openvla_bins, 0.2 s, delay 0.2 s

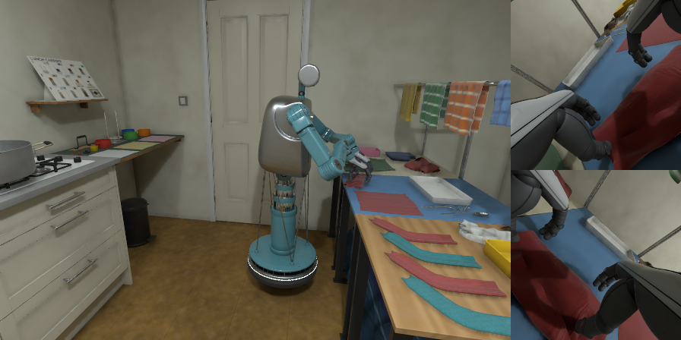R 587 58 1577, 3 96 28, 94 7 -33, 66, tips 15 6 124, 21 87 125, 4 87 125. L 663 19 1723, 3 96 27, -87 -11 48, 41, tips 15 -19 124, 21 -75 125, 4 -75 125. Base. Camera 1322, 0 -96 -29

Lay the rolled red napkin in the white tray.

131 126 131 128 127 128 133 128 135 128 128 124 128 128 126 128 129 128 128 128 129 128 83 129 121 127 128 133 127 128 129 127 128 128 128
